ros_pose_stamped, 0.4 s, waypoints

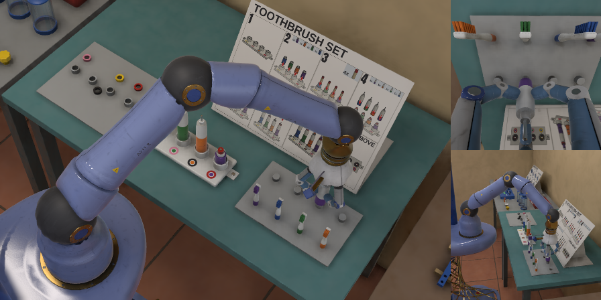R 495 -326 915, 0 1 -100, 50 86 1, 19, tips 0 -18 132, 15 9 132, -15 8 132. Base. Camera -285 -560 2186, 48 31 -82, 58 -81 4
pose: {position: {x: 0.4947, y: -0.3261, z: 0.9147}, orientation: {x: -0.260, y: -0.965, z: -0.003, w: 0.001}}
gripper: {position: 0.0192}
thumb: {thumb_x: 0.0000, thumb_y: -0.0183, thumb_z: 0.1316}
index: {index_x: 0.0153, index_y: 0.0087, index_z: 0.1318}
middle: {middle_x: -0.0147, middle_y: 0.0085, middle_z: 0.1321}
base: {forward: 0.0000, left: 0.0000, turn_left: 0.000}

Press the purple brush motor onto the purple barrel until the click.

pose: {position: {x: 0.4951, y: -0.3263, z: 0.9233}, orientation: {x: -0.260, y: -0.966, z: -0.003, w: 0.001}}
gripper: {position: 0.0045}
thumb: {thumb_x: 0.0000, thumb_y: -0.0040, thumb_z: 0.1215}
index: {index_x: -0.0044, index_y: -0.0023, index_z: 0.1153}
middle: {middle_x: 0.0055, middle_y: -0.0026, middle_z: 0.1149}
base: {forward: 0.0000, left: 0.0001, turn_left: 0.000}
